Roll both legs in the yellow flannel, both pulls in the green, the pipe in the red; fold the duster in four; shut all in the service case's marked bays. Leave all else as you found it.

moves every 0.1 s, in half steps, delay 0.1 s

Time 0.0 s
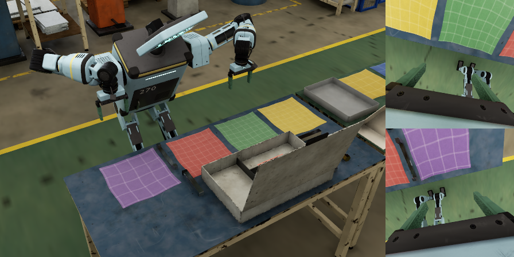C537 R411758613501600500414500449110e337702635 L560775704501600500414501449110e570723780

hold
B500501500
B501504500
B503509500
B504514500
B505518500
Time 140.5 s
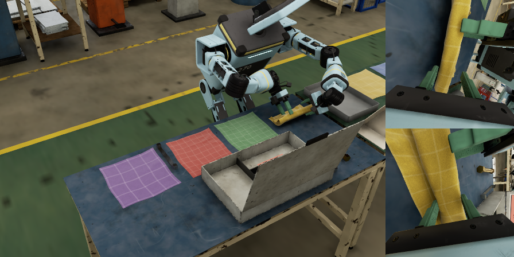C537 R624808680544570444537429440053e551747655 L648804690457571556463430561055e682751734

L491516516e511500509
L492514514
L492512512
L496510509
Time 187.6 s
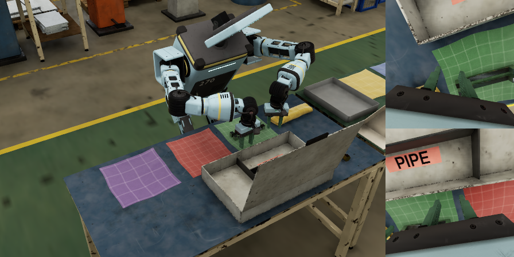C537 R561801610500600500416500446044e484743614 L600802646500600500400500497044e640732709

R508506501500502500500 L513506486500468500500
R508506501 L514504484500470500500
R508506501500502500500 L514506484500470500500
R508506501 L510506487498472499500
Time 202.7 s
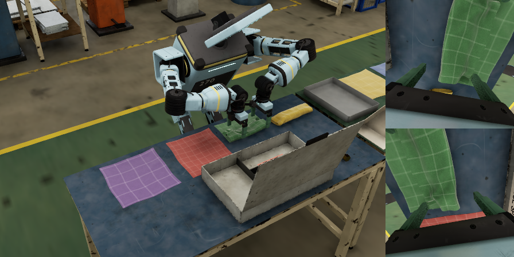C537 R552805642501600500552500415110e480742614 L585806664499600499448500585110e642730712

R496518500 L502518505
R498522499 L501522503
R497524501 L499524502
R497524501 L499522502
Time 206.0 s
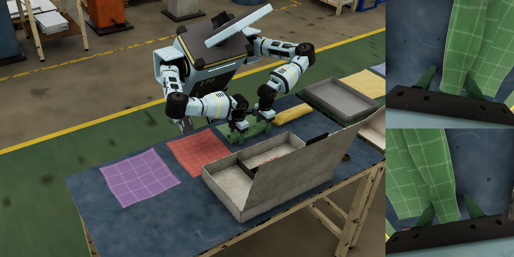C537 R553815638500600500552500415064e481746614 L589815660500600500448500586064e642735710

hold
R500500500500500500494 L500500500500500500494
hold
hold
hold
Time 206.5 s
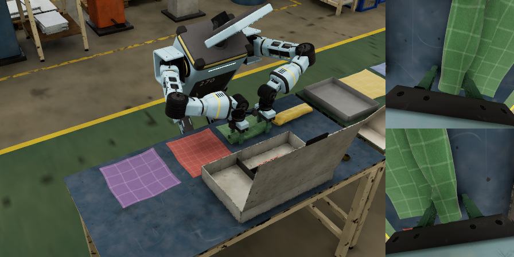C537 R553815638500600500552501415058e481746614 L589815660500600500448500586058e642735710

R499500502500500500494 L499500502500500500494
hold
R499500502500500500494 L499500502500500500492
R499500502
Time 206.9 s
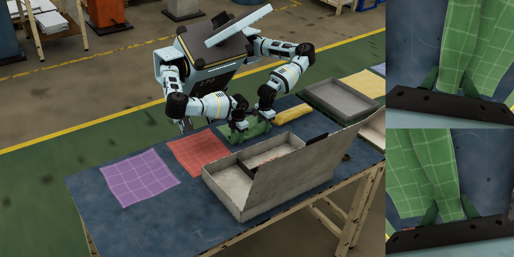C537 R553815638500600500552501415047e481746614 L589815660500600500448500586046e642735710

R499500502500500500495 L499500502500500500497
R499500502
L499502502
hold
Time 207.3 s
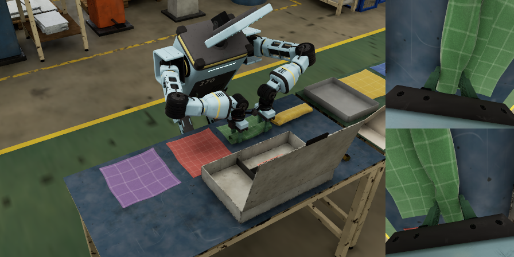C537 R552815638500600500552500415043e481746614 L589815660500600500448500586043e642735710

R500500500500500500490 L499502502500500500490
R500500500500500500490 L500502500500500500490
R500504500500500500490 L499504502502500501490
hold
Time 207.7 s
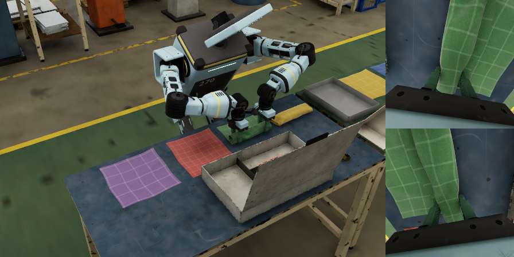C537 R553814638500600500552500415042e481746614 L589814660499600500448500585042e642735710

hold
hold
hold
hold
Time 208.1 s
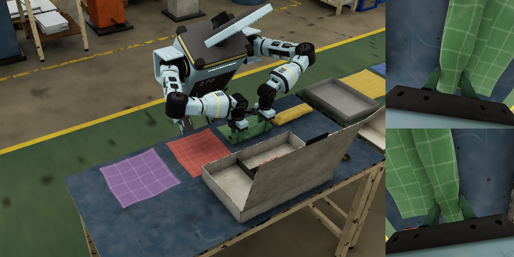C537 R553814638501600499552499415042e481746614 L589814660500600499448500585042e642735710

hold
hold
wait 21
R498500499495500498500 L499502502495502496500
R498498499488500492500 L500498500488502492500
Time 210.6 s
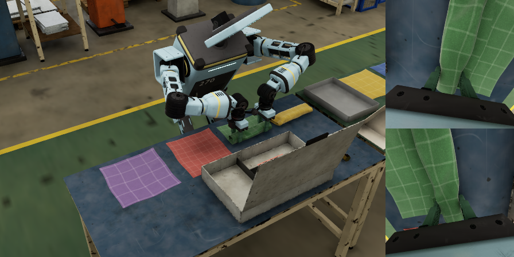C537 R553814638501600499552499415042e481746614 L589814660500600499448501585042e642735710

R500496500484502491500 L499496502483502490500
R500498500481502489500 L499498502481502489500
R501496498480500487500 L500498500480500487500
R502500495474500484500 L504502495474498484500e495484498
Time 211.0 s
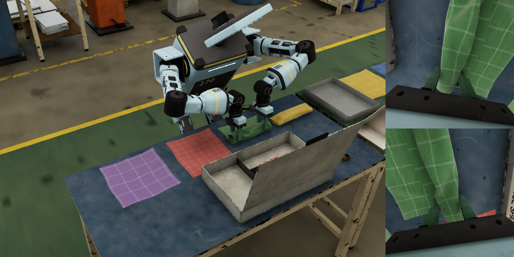C537 R552813639508599486551484416042e480744614 L588812661508599486449516585042e642732711

R504500491472500483500 L506502492471500483500
R504502491469502482500 L505502493469500482500
R502502495471502483490 L502502496472500483490
R501500498474500484490e514500504 L500502500474500484500
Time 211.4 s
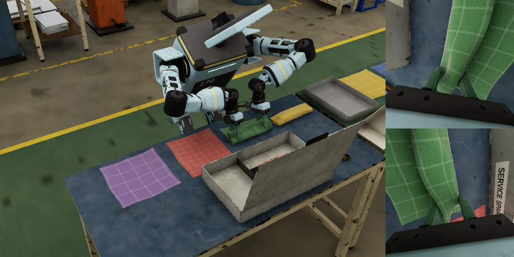C537 R553811638522590463547457423042e480744614 L589810660522590463453543577041e640729709

R500500500476500485490 L500504500476500485500
R501498498476500485500 L501502498476502485500
R501498498480500487500 L500498500479502488500
R501496498482500487500 L501496498481500489500
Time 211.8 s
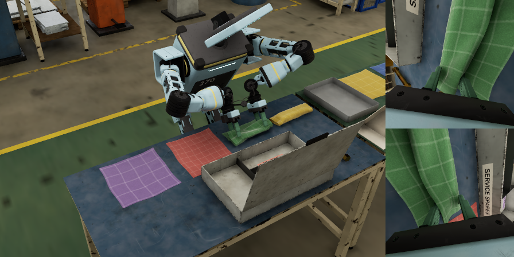C537 R553810638532579448541439432042e483745614 L589810660532579447459562567041e637731706

R501496498483500490500 L500496500484500491500
R500496500486500492500 L500496500488500492500
R500496500491500496500 L500498500493500495500
R500498500e506494501
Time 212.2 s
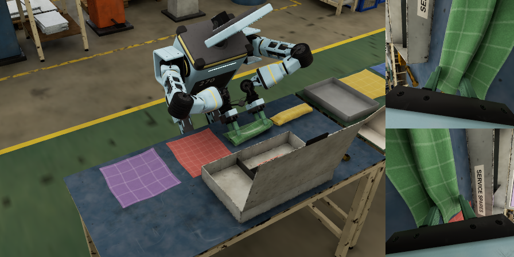C537 R553809638537570439537429440042e486747615 L589809660537570439463571560041e635733703

Re501492498
R500500500502500501500 Le500492500
hold
hold
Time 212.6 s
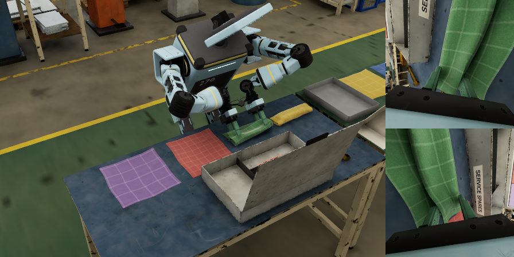C537 R553809637537570439537429440042e486746615 L589809659537570439464572559041e635733703

hold
hold
L499498502
hold
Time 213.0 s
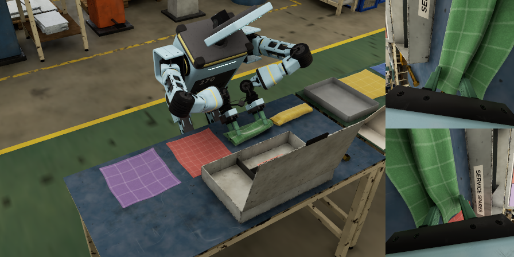C537 R553809638537570439537429440042e486745615 L589809660537570439463571560042e634732703

hold
hold
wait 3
R499502502507500505500 L499502502509500504500
R499502502514500508500 L498504504516500509500
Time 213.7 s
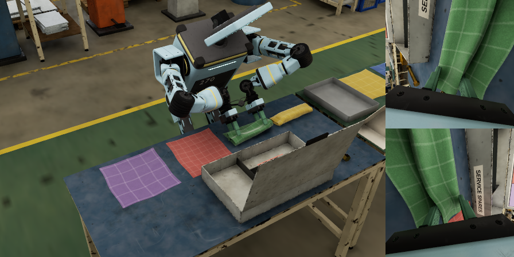C537 R553809638537570439537429440042e486745615 L589809660537570439464572560042e634732703

R499502502519500511500 L499504502520500513500
R499504502521500512510 L499506502522500514510
R499504502521500512500 L499506502523500512500
R499506502521500512500 L499506502521500512500
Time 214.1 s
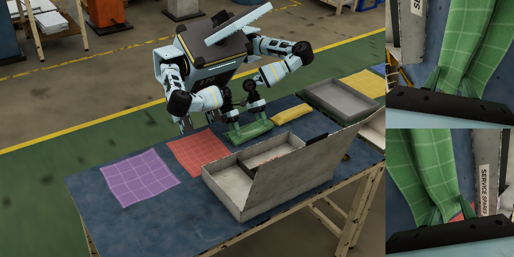C537 R553810638531580448542439432050e483744614 L589810660531580448458561568051e637730706

R499510502522500514500 L499508502522500514500
R499510502524500515500 L499508502524500515500
R497508501524500515500 L499508502525500513500e507490510
R497508501526500516500e494492499 L500506500525500513500
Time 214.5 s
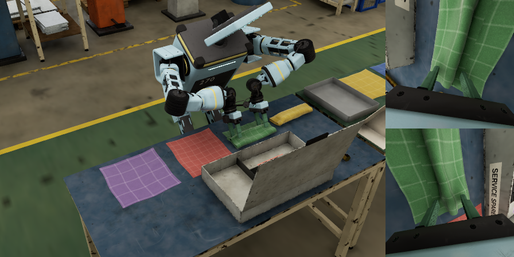C537 R553812638521591465548459422052e480743614 L589811660521591465453541578052e640729709

R499506502526500516490 L499506502526500516492
R500510500526500516490 L502510501526500516500
R497516501526500516500 L498516504528500517500
R497522501526500516500 L498520504528500517500
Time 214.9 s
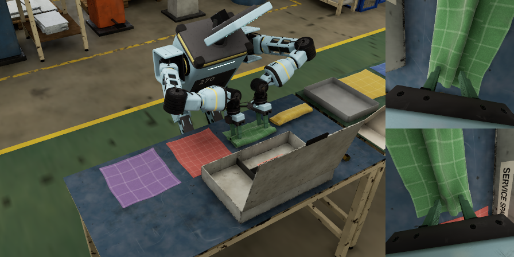C537 R553811638512598481551478417043e479741614 L589811660511597481450522583044e641728711

R497526503526500516500 L500526504525500513500
R497530503522500514500 L500530504523500512500
R497534503518500513500 L499534506519500511500
R496536505515498511500 L499536506516500509500
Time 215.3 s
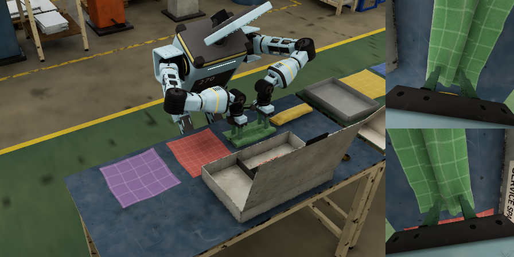C537 R553810638505600493551491415043e480741614 L589810660504600493448508585044e641729711

R496538505512498508500
L499538508511502505500
R495538507510500507503
hold
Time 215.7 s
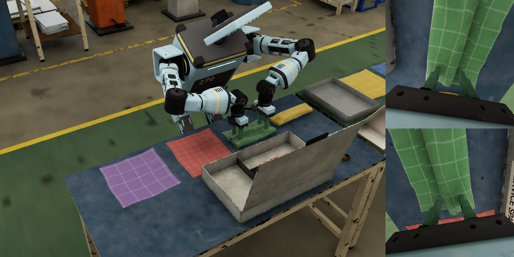C537 R553810638503600496552495414044e480742614 L589810660502600495448505585044e641730710

hold
hold
R497528503 L499528508
R497518503508498506500 L499518508
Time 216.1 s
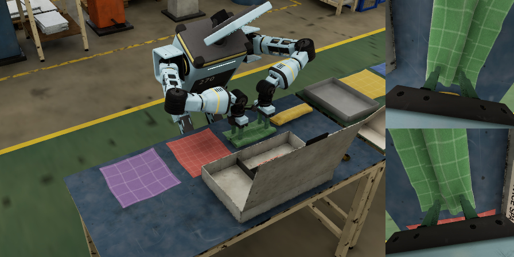C537 R553810638502600496551496414046e480742614 L589810660502600496448505585044e641730710

R497506503 L499506506
R497496503507500503508 L500496504507500503511
R498490499504500502500 L502490501
R502486495502500501529 L503486497502500501531
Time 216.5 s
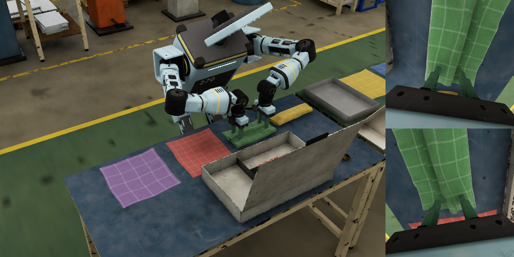C537 R552808639500600500552500414054e480742614 L589808660500600499448501586055e641730711

R504486491 L505486493
R507488490500500500527 L507488490502500501527
R507492490 L508490488
R507494490499500502516e505488502 L507494490500500500516e496490500
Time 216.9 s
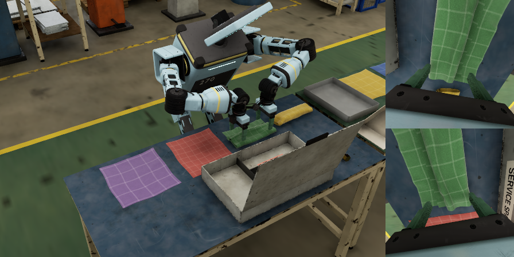C537 R553806637500600500552500414095e480741614 L590806659500600500448500586096e641729711

R504496491 L503496493e496490498
R502496495 L502498495
hold
L500502500
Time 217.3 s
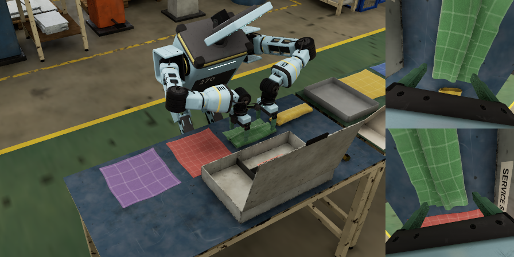C537 R554805635500600500552500414105e481739614 L591805657500600500448500586105e641728711

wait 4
L500502500
hold
hold
hold
R503506497e501512498 L503506497e499512497
R505512493500500500503 L506512492500500500503
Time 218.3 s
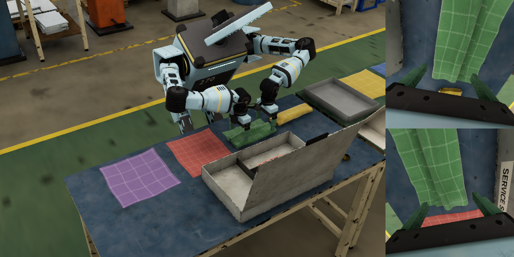C537 R554805635500600500552500414105e481739614 L591805657500600500448500586105e641728711

R507514490 L507514490
R508512488 L505514489
R502520495 L503520493
R502520496 L502518496
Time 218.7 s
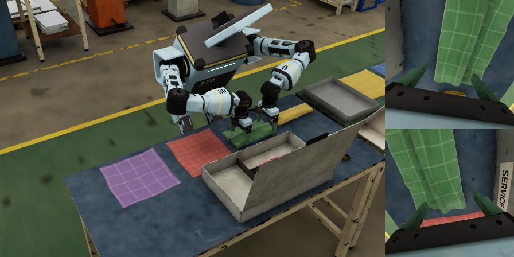C537 R556809633500600500552500414108e482742614 L592809655500600500448500586108e641732710

R501520498 L501518498
R501520498 L501520498
R501518498 L501520498
R500516500 L501516498
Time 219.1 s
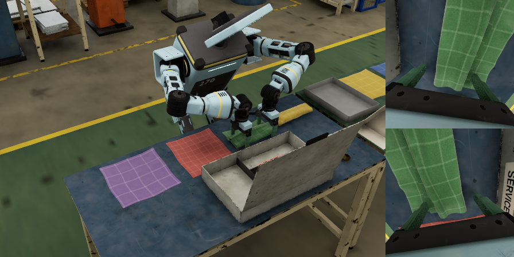C537 R556813633500600500552500414108e482744614 L592813655500600500448500586108e641734709

R500512500 L501512498
R500508500 L500508500
hold
R502502501
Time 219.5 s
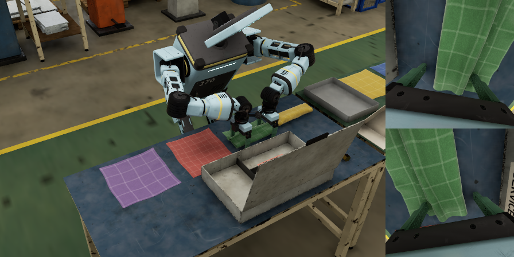C537 R556815633499600500552500414108e483745614 L592815654500600500448500586108e640735708

hold
hold
R502500496500500500496 L503500497500500500496
R502500495500500500491 L504500495500500500492
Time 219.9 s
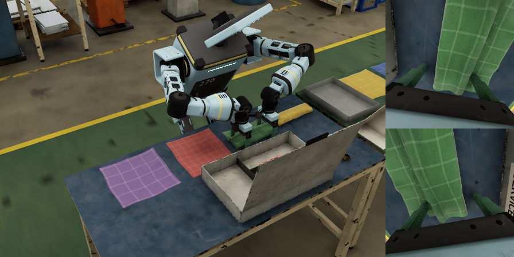C537 R556815632500600500552500414104e483746614 L592815654500600500448500586106e641735709

R503500493 L502500495
R503500493500500500496 L502500495500500500495
R504500495 L503500493
R504500495500500500496 L503502493500500500496
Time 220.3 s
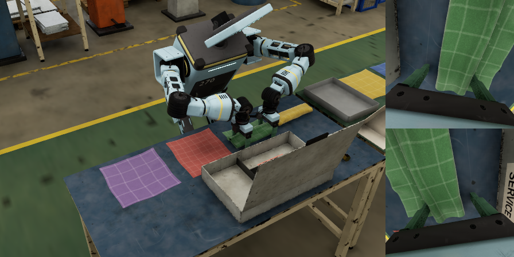C537 R557815631500600500552500414095e483746614 L593815653500600500448500585095e640735708

R503500493 L504502495
R503500493500500500496 L504500495500500500496
R504500495 L505500493
R504500495500500500496 L503500493500500500496
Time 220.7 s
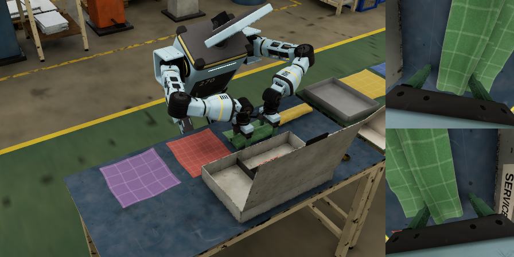C537 R558815630499600500552500414087e484746614 L594815652500600500448500586087e640736708

R503500493 L502500495
R503500493501500498495 L502500495500500500495
R502500495 L503500493
R502500495500500500496 L505500493500500500496
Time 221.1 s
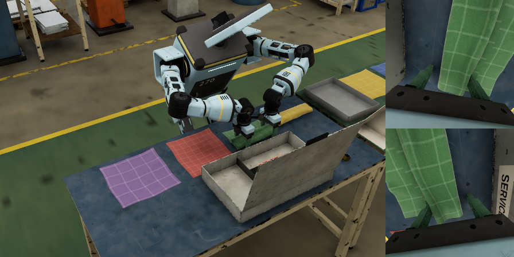C537 R558815628500600500552500414078e484746614 L595815650500600500448500586078e640736707

R505500493 L505500493
R505500493500500500496 L503500493500500500496
R502502495 L502500495
R502502495 L502500495
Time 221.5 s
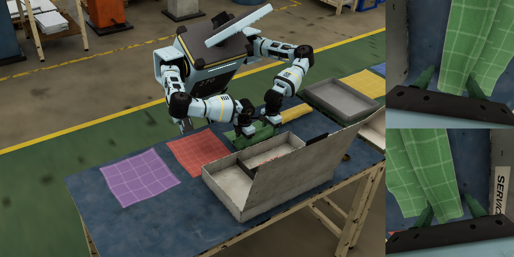C537 R559815627500600500552500414070e484746614 L596815649500600500448500586070e640737707

hold
hold
hold
R500494500 L500494500500500500503e496486498
R499486502500500500504 L499486502500500500504e499484502
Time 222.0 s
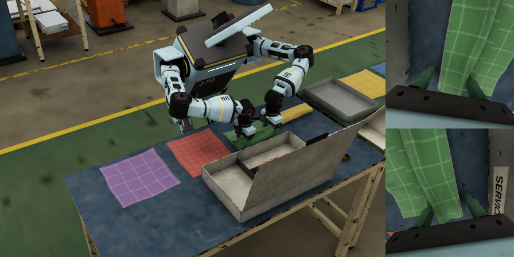C537 R560815627500600500552500414070e485746614 L596815649500600500448500586070e639737707

R499480502 L499480502
R498480504500500500496 L498480505500500500496
R495476507498500499500e494482499 L497478507498500499500
R493478510496500498492e496478500 L495478511496500498489
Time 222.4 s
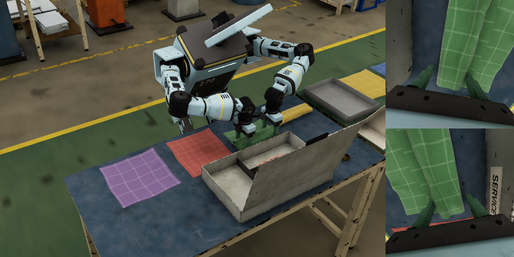C537 R559811627500600500552500414070e484745614 L596811649500600500448500586074e639734708

R492482514496500498500 L492480512497500497500
R490486517496500498488 L490486517497500497488
R486492522495500498500 L485494524495500498500
R483498529495500498486 L483498529493500497486
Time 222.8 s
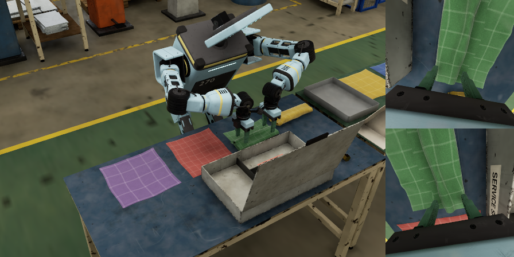C537 R557807630501600497552497414050e482741614 L594807652502600498448503586051e640731709

R478502534495500496500 L480502535495500498500
R477502536493500495492 L479504537495500498491
R481504533 L482504531495500496500e500486504
R485504524496500498500 L485504524497500497500
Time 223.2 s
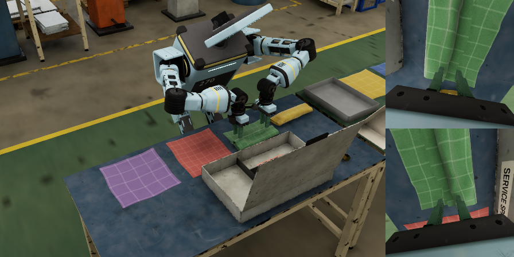C537 R553807638505600492552491415029e479740614 L589807660504600492448509585028e642728712

R490508513 L492508514
R496512505500500500497 L495512507
R499516502 L499516502
R499518502 L499518502500500500497
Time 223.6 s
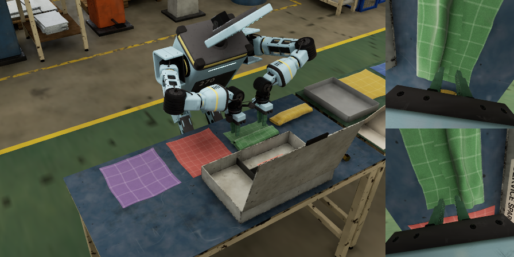C537 R551809641505599491552489415026e479741614 L587809663506599491448510585028e641728711

R499520502 L499518502
R501520503 L499518502
R502516501e506502501 L500518500
R500514500 L500516500
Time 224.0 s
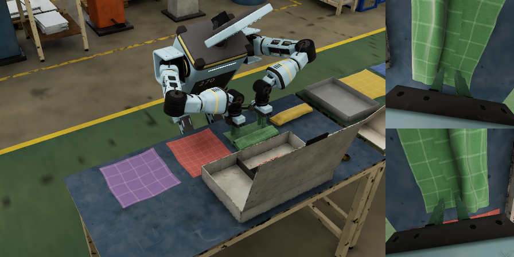C537 R551813641505599491552490415026e479744614 L587813663506599491448510585025e641731711

R498510499 L500512500
R500508500 L501506498
L500506500
hold
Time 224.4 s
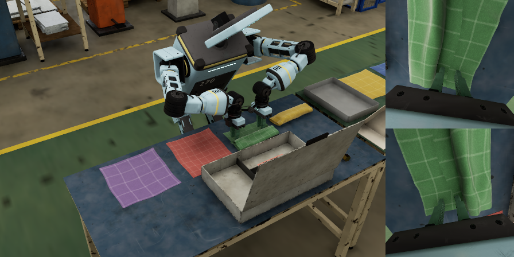C537 R551815641505599491552489415025e480744614 L587815663506599491448510585025e641732710

hold
R498504504 L499506502500500500503
R498504505500500500504 L498506505500500500505
R495504507 L497506507
